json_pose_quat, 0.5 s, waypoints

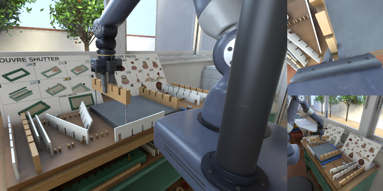R 438 227 151, 0 0 -100, 27 -96 0, 18. Base. Camera -182 360 317, 87 -40 -29, -42 -91 2
{"arm": {"position": [0.438, 0.227, 0.151], "rotation": [0.000, -0.991, -0.136, 0.001], "gripper": 0.018}, "base": [0.000, 0.000, 0.000]}

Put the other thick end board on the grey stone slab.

{"arm": {"position": [0.438, 0.226, 0.142], "rotation": [-0.001, -0.991, -0.136, 0.001], "gripper": 0.000}}
